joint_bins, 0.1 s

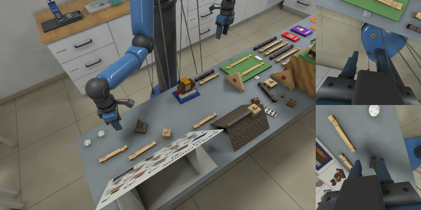R joints 62 8 96 0 -104 54, 271 -571 133, 0 1 -100, -90 43 0, 38. L joints -2 -46 139 0 -94 2, 165 213 151, 0 0 -100, 0 -100 0, 50. Torso joints 747. Base. Camera 713 -609 750, -52 30 -80, 61 79 -11

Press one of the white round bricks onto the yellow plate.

136 136 117 128 132 123 102 128 128 128 128 128 128 135 128 128 128 128
